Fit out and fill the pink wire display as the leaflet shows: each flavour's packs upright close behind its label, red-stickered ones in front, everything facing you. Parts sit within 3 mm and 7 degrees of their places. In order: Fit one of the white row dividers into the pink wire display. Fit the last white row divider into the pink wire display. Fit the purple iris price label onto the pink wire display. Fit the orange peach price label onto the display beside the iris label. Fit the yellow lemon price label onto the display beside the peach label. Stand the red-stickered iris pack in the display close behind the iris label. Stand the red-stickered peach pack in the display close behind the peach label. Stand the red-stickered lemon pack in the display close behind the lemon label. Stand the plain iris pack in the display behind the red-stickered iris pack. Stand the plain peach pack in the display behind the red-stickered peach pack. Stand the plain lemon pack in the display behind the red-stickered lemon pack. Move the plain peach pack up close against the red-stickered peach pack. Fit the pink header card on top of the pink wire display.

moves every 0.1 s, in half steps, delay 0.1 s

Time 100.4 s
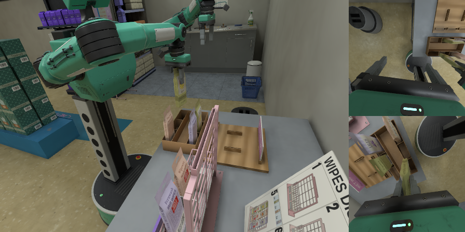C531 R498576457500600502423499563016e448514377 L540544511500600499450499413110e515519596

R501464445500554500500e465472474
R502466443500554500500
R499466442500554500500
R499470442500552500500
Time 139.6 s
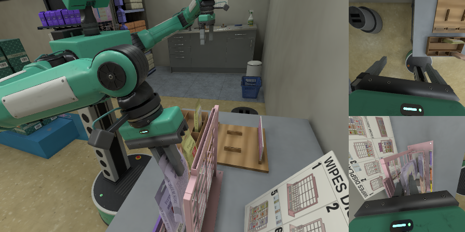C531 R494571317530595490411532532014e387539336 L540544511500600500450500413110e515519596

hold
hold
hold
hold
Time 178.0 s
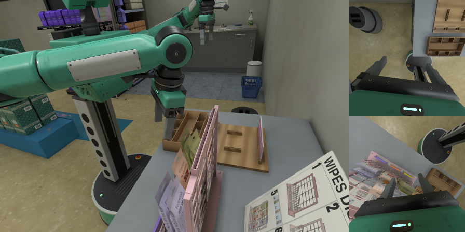C531 R485570356477597508459483590064e403522342 L540544511500600500450500413110e515519596

R496494480494444502500e507472510
R498494479494446501500e503480507
R501492478494446501505e500488504
R504492479494446501500
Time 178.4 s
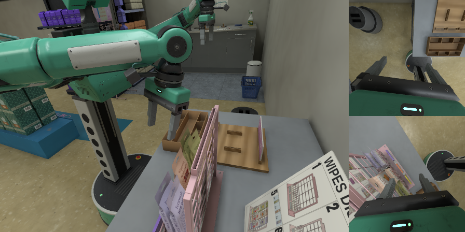C531 R484570352475597495430486570067e404516344 L540544511500600500450500413110e515519596

R507492480493444499503
R507494480495444498500
R509496481495444498500
R512498482495444498500
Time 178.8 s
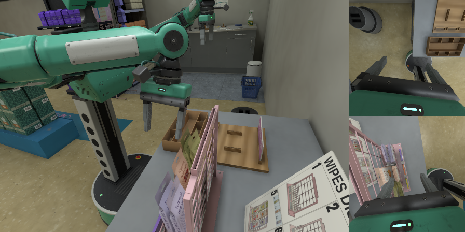C531 R486568347482596480406489532075e402516344 L540544511500600499450499413110e515519596

R514498483494446496505
R515500485496446495500
R513502486497444497503
R514502487496444495500e484506494
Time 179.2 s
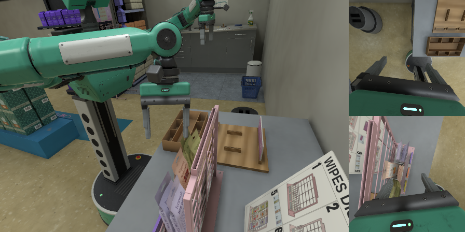C531 R489568343495596471401493491080e399517342 L540544511500600499450499413110e515519596

R518502490496446495500e482504494
R518504490498446494500
R517508493498444494500
R517508493498444494500
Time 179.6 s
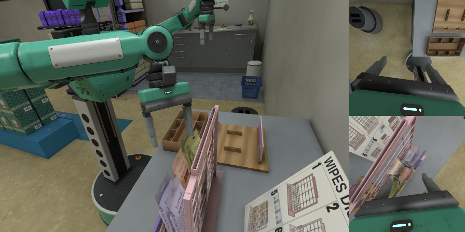C531 R493569341511595470412495452083e394518341 L540544511500600499450499413110e515519596

R515508496499444494500
R516512497499446494500
R517514499499446494500
R515520500500452496500
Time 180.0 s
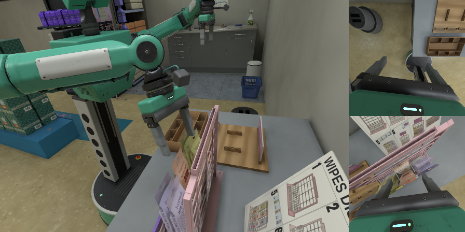C531 R497572340527594477439498421083e389523338 L540544511500600499450500413110e515519596

R513524499500460496500
R507526501501474497500
R503524501501486497500
R501516502
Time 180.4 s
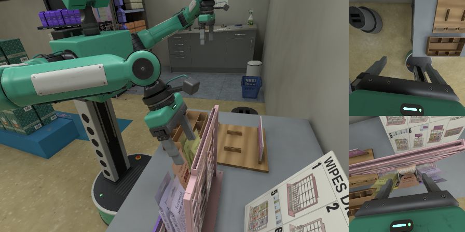C531 R500577339535593487465500406083e387528337 L540544511500600500450500413110e515519596

R498504501
hold
hold
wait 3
R503510497501500502503e514498503
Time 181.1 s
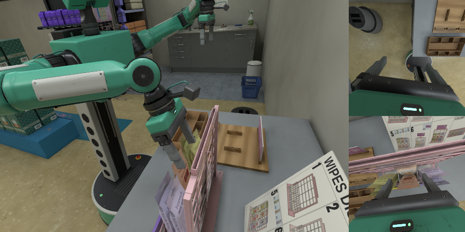C531 R501579339536593488467501406083e387529337 L540544511500600500450500413110e515519596

R508524494e519502503
R513536494
R515546494
R517550495
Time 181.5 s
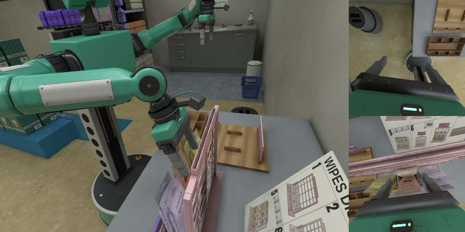C531 R503585338535593488467501406086e389530337 L540544511500600500450500413110e515519596

R517548495
R513540494
R508530499
R504514500
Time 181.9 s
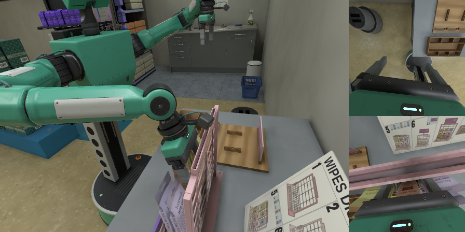C531 R507595337535593489467501406086e393534337 L540544511500600500450500413110e515519596

hold
R498498501
R496498502500500500496
hold
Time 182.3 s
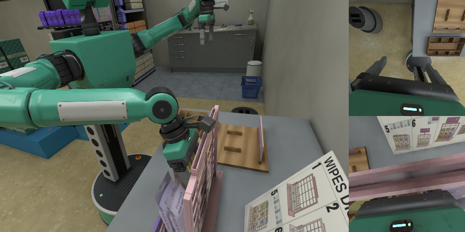C531 R507596337535593488467501406086e394535338 L540544511500600500450500413110e515519596

R497498499500500500496
R498498501500500500496
R498498501
R498498501500500500496
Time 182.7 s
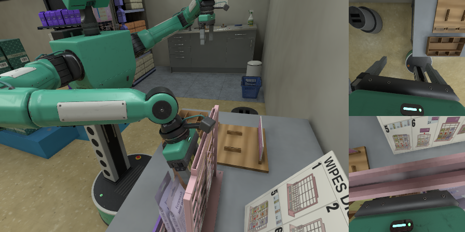C531 R507596337535593489467501406078e394535338 L540544511500600500450500413110e515519596

hold
R498498501500500500496
hold
R498498501500500500496
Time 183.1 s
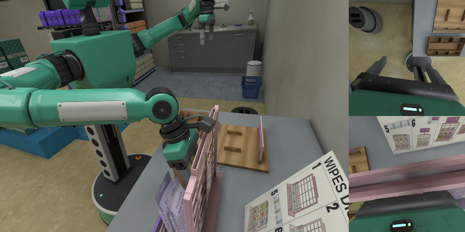C531 R507596337535593489466501406070e394535338 L540544511500600500450500413110e515519596

hold
R496498502500500500497
hold
R498498501500500500497
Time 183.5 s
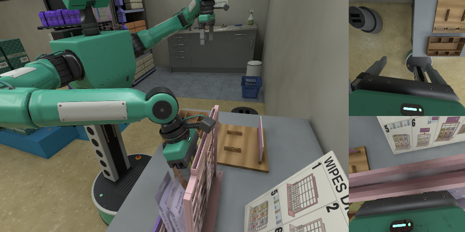C531 R507596337535593489466501406064e394535338 L540544511500600500450500413110e515519596

R498498501
R492498506
R483498512
R478496514
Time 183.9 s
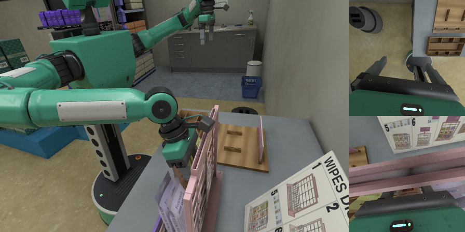C531 R506596338534593489467501406061e394535337 L540544511500600500450500413110e515519596

R476496515
R475498513
R479498511
R488498507
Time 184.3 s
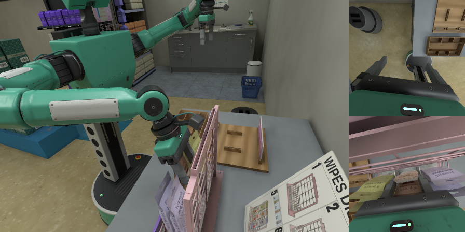C531 R501596340535593488466501406061e390535337 L540544511500600500450500413110e515519596

hold
hold
R498498501500500500506
hold
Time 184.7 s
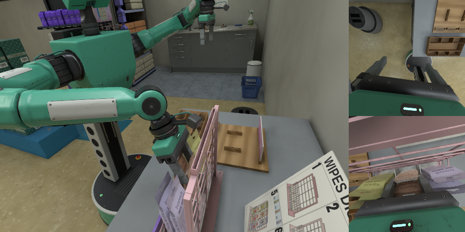C531 R501596341534593489466501406061e388535336 L540544511500600500450500413110e515519596

R498498501500500500503
hold
R499498503500500500504
hold
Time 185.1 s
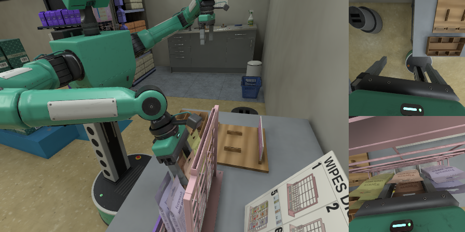C531 R501596341534593488466501406075e389535336 L540544511500600500450500413110e515519596

R498498501499500498505
R498498501
hold
R497490503e505490502
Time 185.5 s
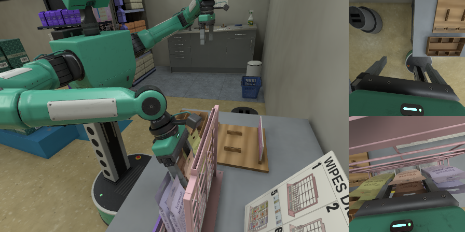C531 R501596341535593488466501406080e388535336 L540544511500600500450500413110e515519596

R493480503
R489466505
R485452504
R479432507
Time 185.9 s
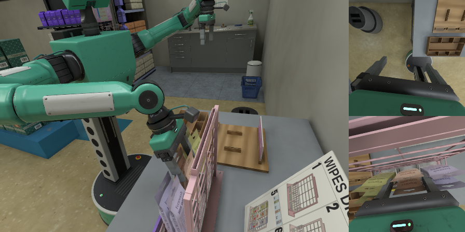C531 R500591341535593488466501406080e387533336 L540544511500600500450500413110e515519596

R471416513
R467412519
R464424522
R469442520
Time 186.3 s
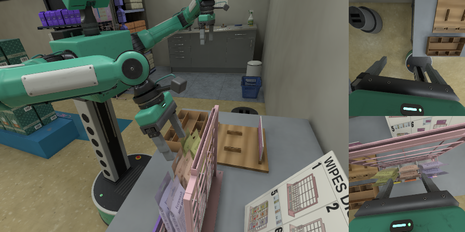C531 R494574344535593488467500406080e382528336 L540544511500600500450500413110e515519596

R478464514e490484502
R488480507
hold
hold
